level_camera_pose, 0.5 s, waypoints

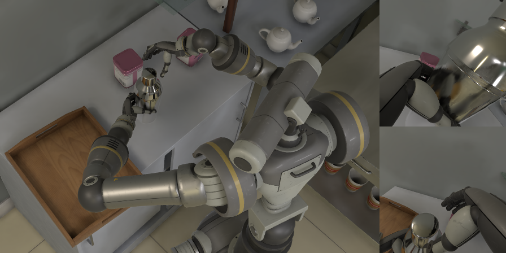R -6 1380 1070, -41 85 -34, -67 -3 74, 71, tips 13 -2 104, 18 81 106, 4 82 105, -11 81 102, -24 82 89. L -28 1547 1046, 78 30 55, 58 -4 -81, 78, tips 8 7 104, 17 -87 105, 3 -81 106, -11 -81 102, -23 -80 90. Camera 1715, 7 85 52, 100 -8 0
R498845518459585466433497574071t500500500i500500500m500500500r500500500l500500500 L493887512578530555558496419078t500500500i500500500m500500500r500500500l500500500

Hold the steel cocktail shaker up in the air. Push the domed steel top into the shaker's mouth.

R509833527462586467433500575071 L485884508574532560563498423063t506451498i498523503m501513499r501507501l500499499
